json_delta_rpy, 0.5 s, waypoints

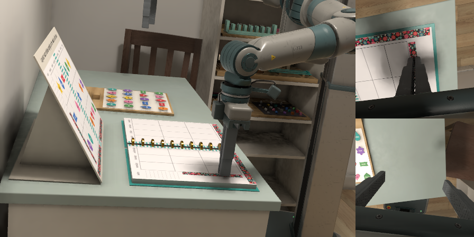R 625 -16 231, 0 0 -100, 0 -100 0, 128. L 277 867 28, 0 0 -100, -25 97 0, 3. Base. Camera 300 2034 478, 8 -96 -28, -99 -12 11

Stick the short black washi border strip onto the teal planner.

{"right": {"position": {"x": 0.1, "y": -0.9, "z": 0.2}, "rotation": {"roll": 0.1, "pitch": -0.1, "yaw": 0.0}}, "left": {"position": {"x": 24.7, "y": 5.5, "z": -6.4}, "rotation": {"roll": 0.1, "pitch": -0.1, "yaw": 0.0}, "grip": 0.05}, "base": {"forward": 0.0, "left": 0.1, "turn_left": 0.0}}
